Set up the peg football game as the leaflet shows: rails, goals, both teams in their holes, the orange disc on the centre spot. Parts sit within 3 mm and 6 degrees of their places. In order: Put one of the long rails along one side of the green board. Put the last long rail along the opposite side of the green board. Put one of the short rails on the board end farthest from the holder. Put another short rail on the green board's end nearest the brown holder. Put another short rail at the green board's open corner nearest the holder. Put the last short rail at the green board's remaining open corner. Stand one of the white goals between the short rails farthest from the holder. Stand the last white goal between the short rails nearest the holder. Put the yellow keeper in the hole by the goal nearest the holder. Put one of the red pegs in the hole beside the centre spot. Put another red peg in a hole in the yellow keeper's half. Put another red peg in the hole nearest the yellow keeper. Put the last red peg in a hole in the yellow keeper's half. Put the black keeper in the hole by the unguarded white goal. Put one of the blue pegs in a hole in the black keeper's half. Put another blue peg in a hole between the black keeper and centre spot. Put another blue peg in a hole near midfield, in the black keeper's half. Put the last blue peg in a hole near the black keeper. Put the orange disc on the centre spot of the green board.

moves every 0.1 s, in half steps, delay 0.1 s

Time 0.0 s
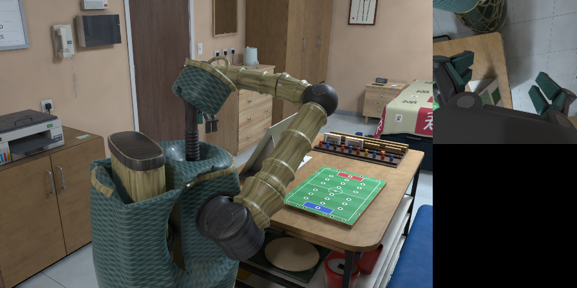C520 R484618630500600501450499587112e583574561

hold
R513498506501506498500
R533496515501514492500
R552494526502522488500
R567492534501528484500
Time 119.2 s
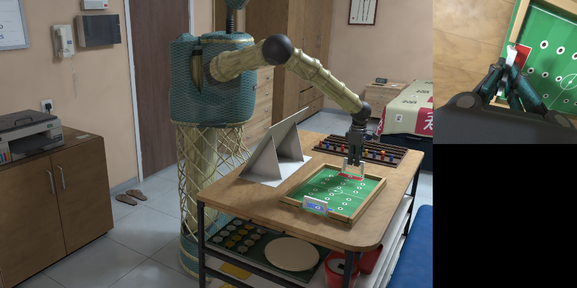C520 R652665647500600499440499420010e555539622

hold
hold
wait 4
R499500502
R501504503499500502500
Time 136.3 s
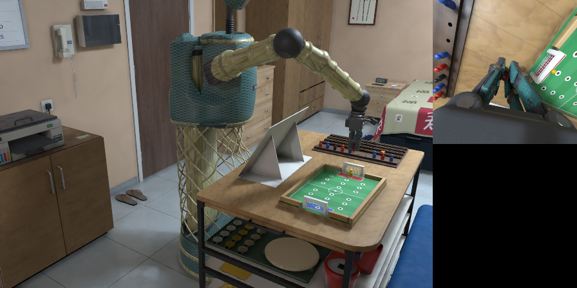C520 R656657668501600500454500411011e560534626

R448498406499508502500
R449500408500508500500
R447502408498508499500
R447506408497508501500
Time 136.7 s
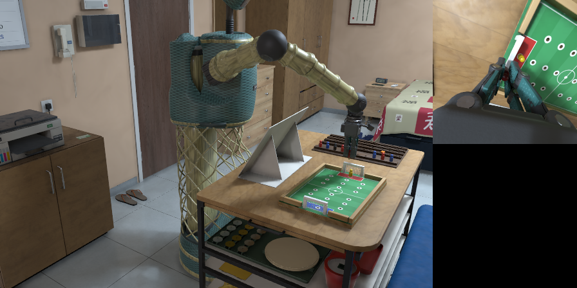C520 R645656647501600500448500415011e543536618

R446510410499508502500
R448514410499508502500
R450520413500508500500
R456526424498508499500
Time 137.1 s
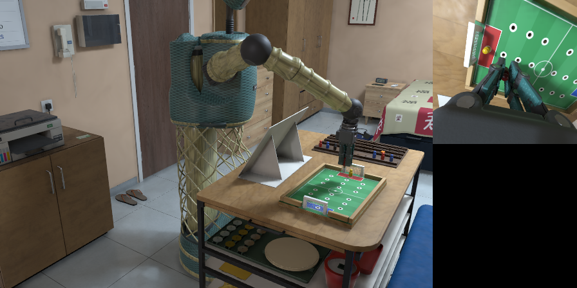C520 R633659627500600500443500418011e529540612

R466532440497506501500
R478536459497504501500
R487538476
R492530491
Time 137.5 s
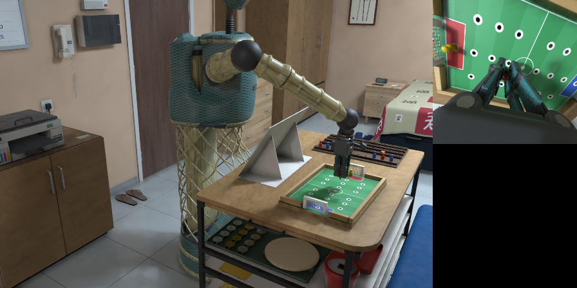C520 R627666615500600499440499420011e525544610

R499520497
R500510500
hold
hold
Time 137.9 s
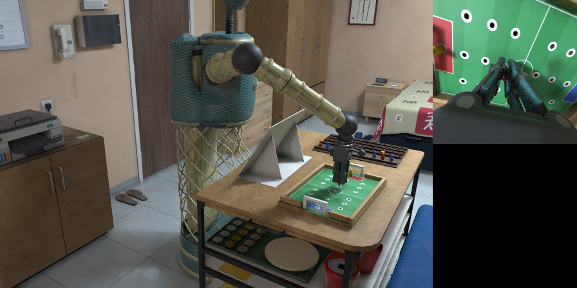C520 R626670614500600499440499420011e526546610

hold
R501500503
R501504503
R501504503
R499504502
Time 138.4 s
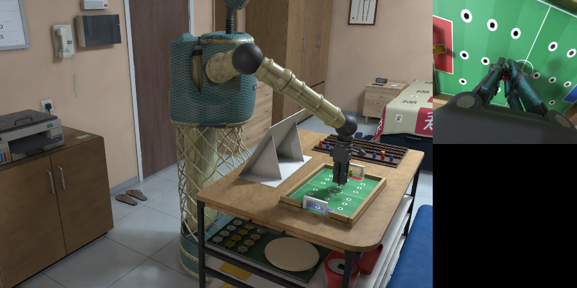C520 R626671614500600499440499420011e526546610

R500506500
R500510500
R501510503
R499510502
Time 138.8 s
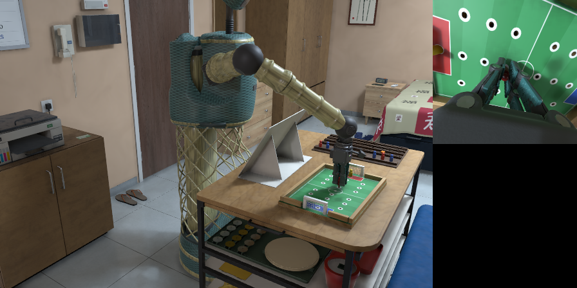C520 R626673614500600499440499420011e527547610

R499510502
R499510502
hold
hold
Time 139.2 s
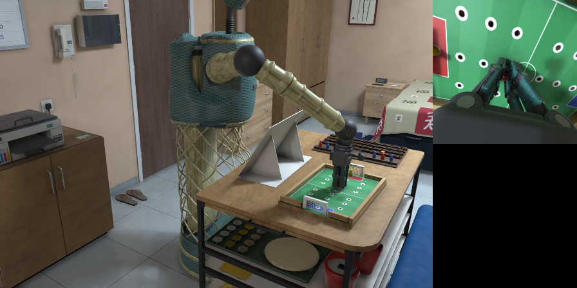C520 R626675614500600499440499420011e528548610

R499498502500500500517
hold
hold
hold
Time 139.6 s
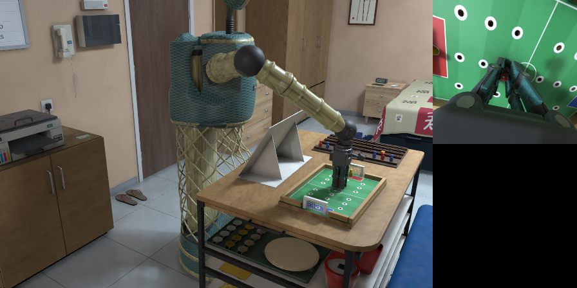C520 R626675614500600499440499420028e528548610

hold
R502484501
R502458501
R513442513
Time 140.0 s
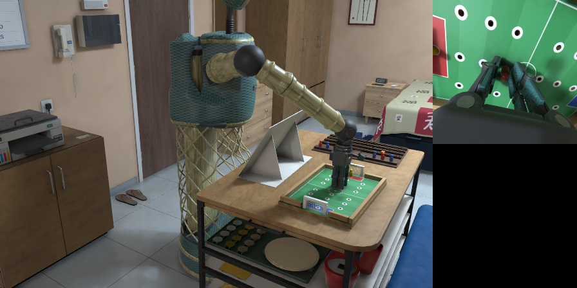C520 R626673614500600499440499420028e526546610

R532438530
R552450552
R568464568
R573476576
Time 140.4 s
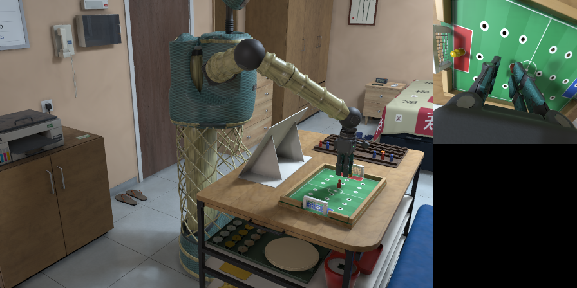C520 R634661622500600499440499420028e534540613

R571482582
R567486587
R564490592
R558492596
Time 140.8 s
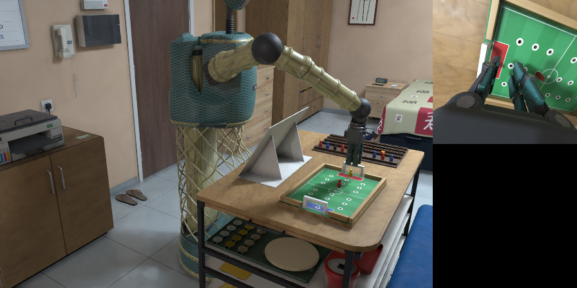C520 R649658640500600499440499420028e551536621

R549494597501498498500
R541496603
R533498607
R523498605
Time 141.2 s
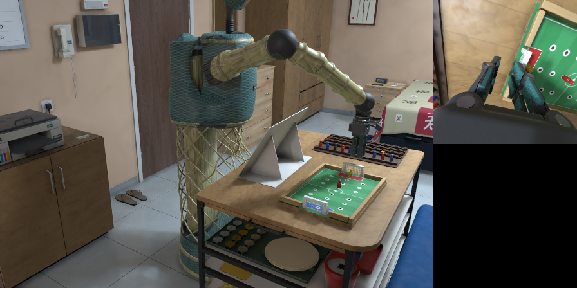C520 R660657661501600499440499420028e565534630

R513496608502498501500
R502498611
R494498610e540488537
R486498607e536486538
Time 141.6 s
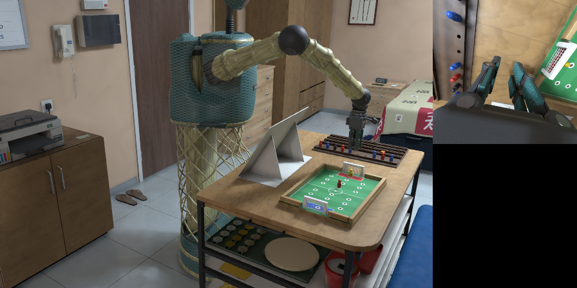C520 R662657685500600499441500419028e575530639

R476500606e535482540
R466502605e532480541
R460502603e531480540
R453504600500498500500e530480542
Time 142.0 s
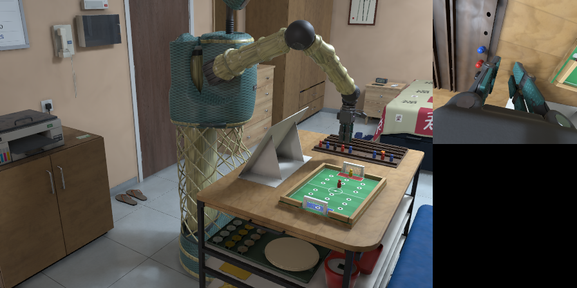C520 R656657708501600499441500419028e583526648

R450506595
R449508586
R452510577
R457512563
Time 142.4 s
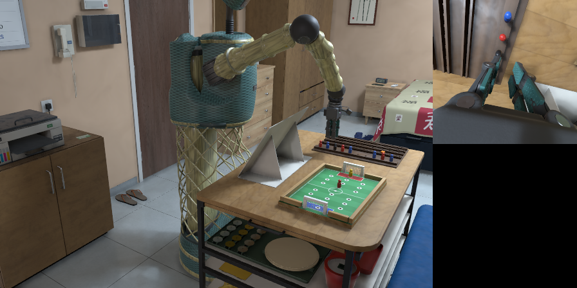C520 R646658728501600499442500419028e589522658

R464516549
R474520531
R486522516
R494516506
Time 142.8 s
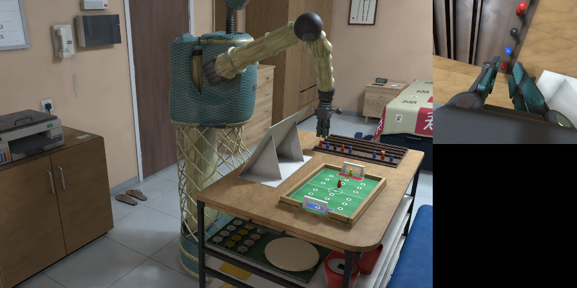C520 R639662737501600499442500419028e593522663

hold
hold
R502500501
R502514501
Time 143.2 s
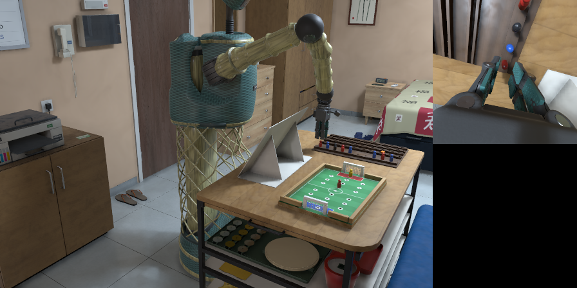C520 R638664738501600500442500419028e594523663

R500530500
R500538500
R500540500
R500534500
